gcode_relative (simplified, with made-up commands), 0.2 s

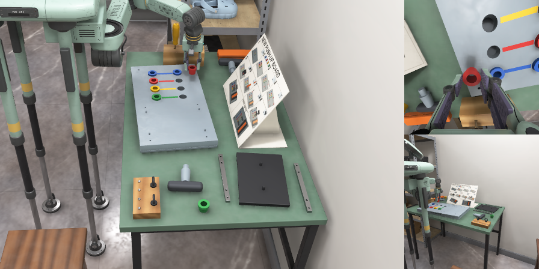R 572 147 98, 4 15 -99, -98 19 -1, 37. Base. Camera 376 -1622 1197, 11 76 -64, 99 -10 6

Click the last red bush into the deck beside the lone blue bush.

G91 G1 X-34.8 Y-19.7 Z-3.2 A0.0 B0.0 C0.0 S24.4
